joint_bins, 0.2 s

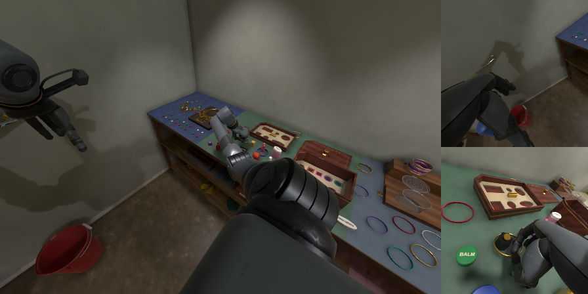R joints 29 33 33 47 -23 -97 114, 416 -708 30, 12 -6 -99, -86 -50 -8, 0, tips 18 39 107, 25 54 110, 6 44 67, -13 42 60. L joints 115 37 -85 75 -94 76 -116, 592 -80 383, 0 0 -100, -100 0 0, 96, tips 17 13 122, 29 -106 123, 6 -107 125, -18 -107 121. Torso joints 657. Base. Head -54 43. Camera 99 -68 631, 43 -59 -68, -81 -59 0

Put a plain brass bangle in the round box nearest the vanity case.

128 129 129 136 127 121 123 0 128 128 128 128 128 128 128 128 128 128 128 128 128 127 128 127 128 128 128 255 128 128 128 128 128 128 128 128 128 128 128 128 128 128 128 128 128 128
